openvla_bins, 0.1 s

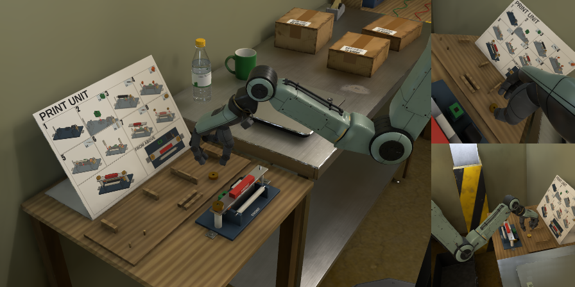R -7 40 1322, 2 83 55, -96 -14 25, 35, tips 19 29 149, 31 83 150, 8 83 150, -13 49 80. Base. Camera 813, -2 -83 -56

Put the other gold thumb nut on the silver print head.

128 129 130 128 128 128 76 128 128 128 128 128 128 128 128 128 128 128 128 128 128 128
